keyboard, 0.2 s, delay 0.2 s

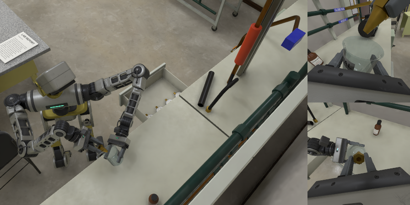R -176 1204 545, 77 63 -13, -7 -12 -99, 32. L -117 1302 528, -30 23 -93, -84 40 37, 74. Camera 1617, 6 82 56, 100 -8 0

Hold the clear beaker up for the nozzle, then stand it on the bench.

R> a12 r6 w6 i1 e2 j7 x5 L> a13 r2 e2 l1 x3
